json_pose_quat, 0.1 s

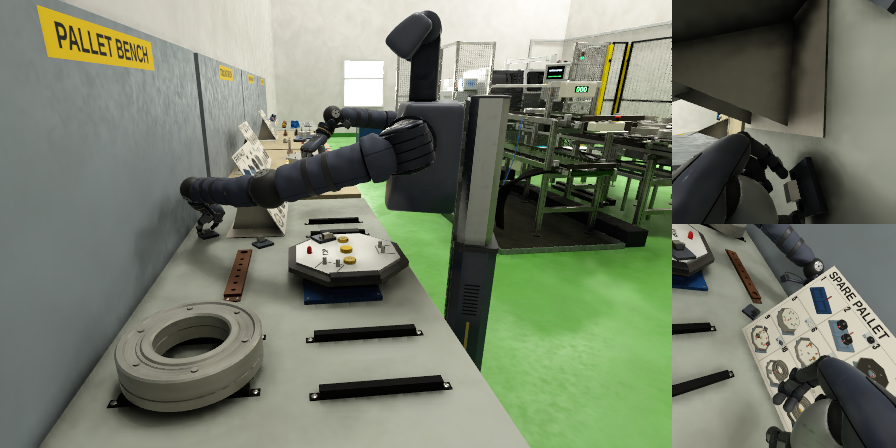R 440 -310 171, 0 0 -100, 57 82 0, 22, tips 15 28 124, 24 65 125, 7 65 125, -10 40 66, -21 39 60. L 725 -6 23, 54 -20 -82, 35 94 1, 23, tips 15 -20 124, 15 -74 125, 7 -43 74, -10 -40 66, -21 -39 59. Base. Camera 12 1100 463, 23 -92 -32, -97 -24 0
{"right": {"position": [0.440, -0.310, 0.171], "rotation": [0.002, -0.300, -0.954, -0.001], "gripper": 0.022, "thumb": [0.015, 0.028, 0.124], "index": [0.024, 0.065, 0.125], "middle": [0.007, 0.065, 0.125], "ring": [-0.010, 0.040, 0.066], "little": [-0.021, 0.039, 0.060]}, "left": {"position": [0.725, -0.006, 0.023], "rotation": [0.298, 0.168, 0.938, -0.051], "gripper": 0.023, "thumb": [0.015, -0.020, 0.124], "index": [0.015, -0.074, 0.125], "middle": [0.007, -0.043, 0.074], "ring": [-0.010, -0.040, 0.066], "little": [-0.021, -0.039, 0.059]}, "base": [0.000, 0.000, 0.000]}

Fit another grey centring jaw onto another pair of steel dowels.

{"right": {"position": [0.439, -0.310, 0.171], "gripper": 0.023, "middle": [0.007, 0.066, 0.125], "little": [-0.021, 0.040, 0.059]}, "left": {"rotation": [0.297, 0.168, 0.938, -0.050], "gripper": 0.018, "thumb": [0.015, -0.026, 0.124], "index": [0.015, -0.069, 0.125], "middle": [0.007, -0.044, 0.073], "ring": [-0.010, -0.040, 0.065]}}
